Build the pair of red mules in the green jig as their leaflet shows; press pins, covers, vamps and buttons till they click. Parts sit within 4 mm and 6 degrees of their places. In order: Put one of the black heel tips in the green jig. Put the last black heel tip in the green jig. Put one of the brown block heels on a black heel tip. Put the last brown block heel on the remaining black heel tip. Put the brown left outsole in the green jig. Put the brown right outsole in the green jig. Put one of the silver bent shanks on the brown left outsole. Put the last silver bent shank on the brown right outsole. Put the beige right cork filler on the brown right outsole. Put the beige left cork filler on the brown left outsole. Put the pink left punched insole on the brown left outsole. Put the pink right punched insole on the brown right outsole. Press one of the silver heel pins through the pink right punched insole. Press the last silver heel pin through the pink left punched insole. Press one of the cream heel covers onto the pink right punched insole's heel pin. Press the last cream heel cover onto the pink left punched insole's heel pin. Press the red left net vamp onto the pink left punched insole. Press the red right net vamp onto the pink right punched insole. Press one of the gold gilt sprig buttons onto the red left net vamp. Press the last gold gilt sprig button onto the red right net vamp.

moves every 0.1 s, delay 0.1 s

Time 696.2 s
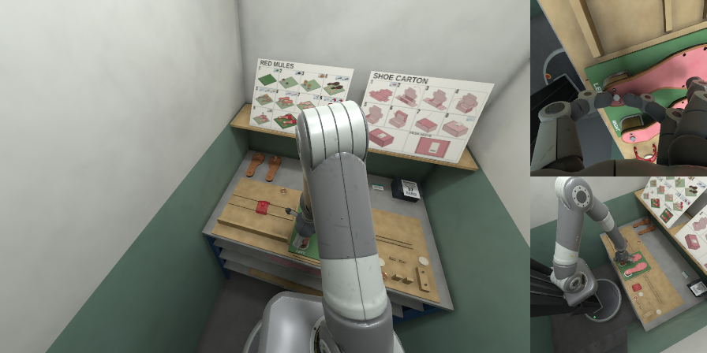C547 R544707352500600500561500579021t500476657i530617663m500520659r470616664e528546318

Ri500507495
Ri500504496r500504496
Rt500500501i500503498r500502498
hold
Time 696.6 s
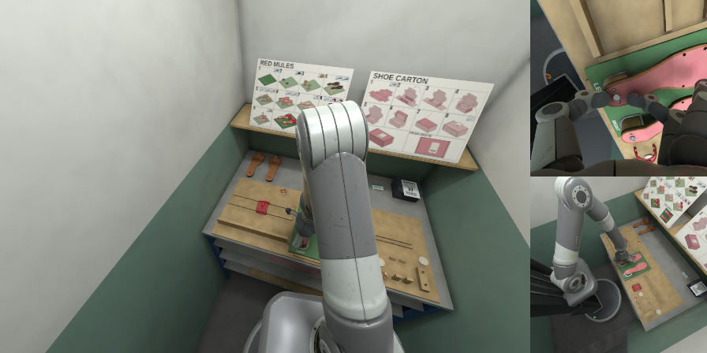C547 R544707352500600500561500579025t500474657i530623658m500523660r470623658e528546318

hold
R500491500
R500483500
R500481500
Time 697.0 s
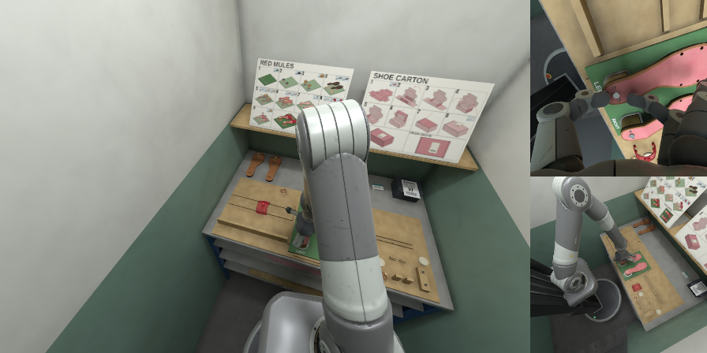C547 R544704352500600500561500579025t500474658i530625657m500523660r470624657e528545317

R501485500
R500492500
hold
hold
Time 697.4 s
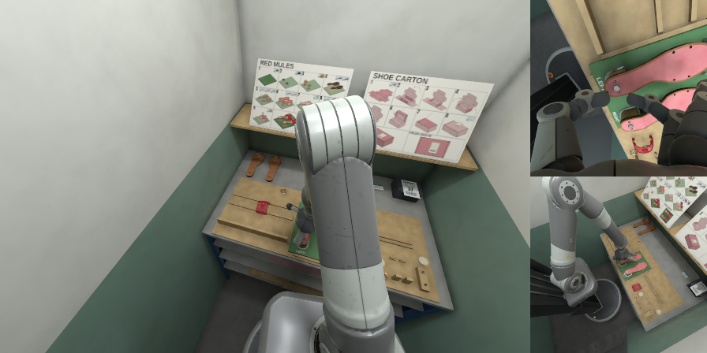C547 R544699352500600500561500579025t500474658i530625657m500523660r470624657e526541312

hold
Rt500497503m500503503
Rt500484513m500517513
Rt500460521m500541520
Rt500444515m500551515
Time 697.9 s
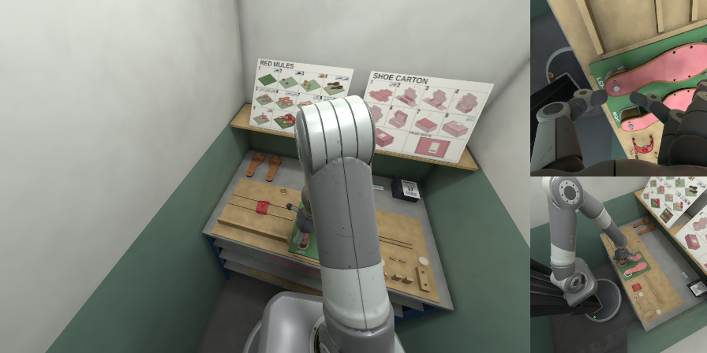C547 R544699352500600500561500579061t500458672i530625657m500542674r470624657e526541312

Rt500451505m500543505
Rm500528498
Rt500486496m500514497
Rt500495498
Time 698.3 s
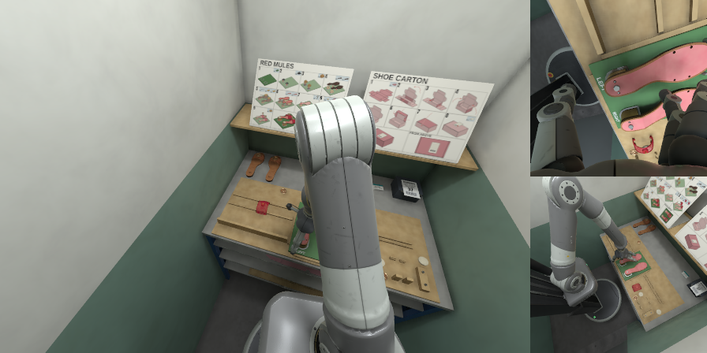C547 R544699352500600500561500579152t500411677i530625657m500587679r470624657e526541312

hold
R500495500t500507500m500492500
R501486500t500511500m500488500
R511481497500499500500t500511500m500489500
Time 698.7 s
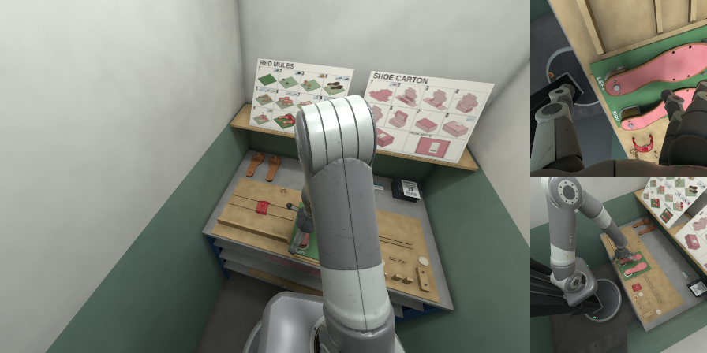C547 R544697352500600500561500579148t500413677i530625657m500584679r470624657e526541311

R527481493500497500500t500509499m500489499
R540487491500495500500t500507499m500489500
R547497489500494500500t500506499m500489500
R549505487499494500500t500506500m500488500
